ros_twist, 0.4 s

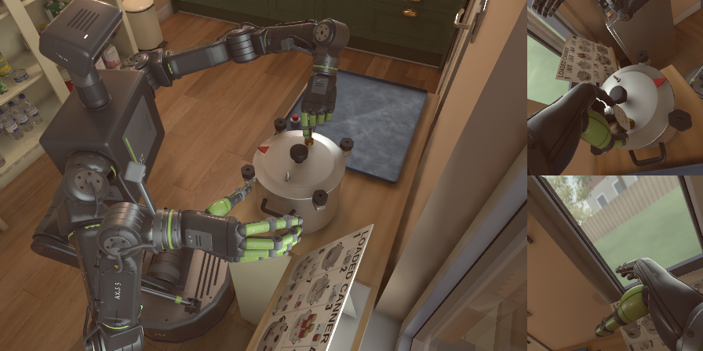R 477 -341 412, 69 68 -25, 72 -66 20, 96, tips 15 -12 123, 21 106 124, 4 106 125, -13 107 122, -28 104 102. L 542 38 236, -1 0 -100, 21 98 0, 32, tips 14 -14 124, 15 -78 126, 7 -45 63, -10 -43 56, -22 -41 51. Base. Camera 525 -684 898, -10 64 -77, 99 10 -4

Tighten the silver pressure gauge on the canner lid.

right_twist: {linear: {x: 0.000, y: 0.000, z: 0.000}, angular: {x: 0.00, y: 0.00, z: 0.00}}
right_gripper: {position: 0.096}
right_thumb: {thumb_x: 0.000, thumb_y: 0.000, thumb_z: 0.000}
right_index: {index_x: 0.000, index_y: 0.000, index_z: 0.000}
right_middle: {middle_x: 0.000, middle_y: 0.000, middle_z: 0.000}
right_ring: {ring_x: 0.000, ring_y: 0.000, ring_z: 0.000}
right_little: {little_x: 0.000, little_y: 0.000, little_z: 0.000}
left_twist: {linear: {x: 0.002, y: -0.001, z: 0.005}, angular: {x: -0.02, y: -0.02, z: 0.42}}
left_gripper: {position: 0.047}
left_thumb: {thumb_x: 0.002, thumb_y: 0.032, thumb_z: 0.000}
left_index: {index_x: 0.002, index_y: -0.028, index_z: 0.000}
left_middle: {middle_x: 0.000, middle_y: 0.001, middle_z: 0.015}
left_ring: {ring_x: 0.000, ring_y: 0.008, ring_z: 0.008}
left_little: {little_x: -0.002, little_y: 0.000, little_z: 0.006}
cmd_vel: {linear: {x: 0.000, y: 0.000}, angular: {z: 0.000}}
